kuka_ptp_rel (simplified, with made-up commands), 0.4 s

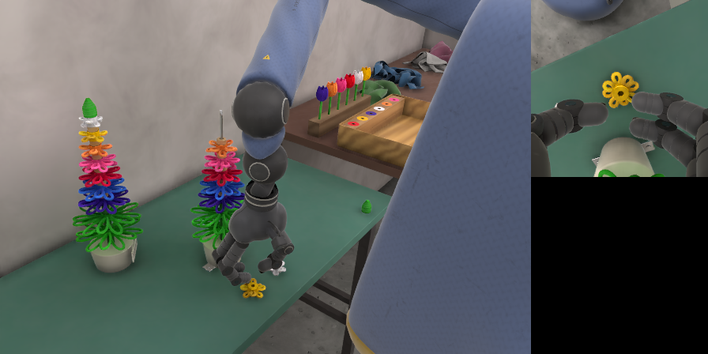R joints 104 0 -117 130 -64 -10 138, 450 102 47, 10 1 -100, 23 97 3, 23, tips 0 -23 158, 15 22 160, -15 22 160. Torso joints 591. Camera -119 553 674, 67 -56 -49, -63 -78 3

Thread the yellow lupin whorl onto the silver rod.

PTP_REL {A1 -0.88, A2 -0.10, A3 -0.52, A4 -0.58, A5 0.07, A6 -0.61, A7 0.37}
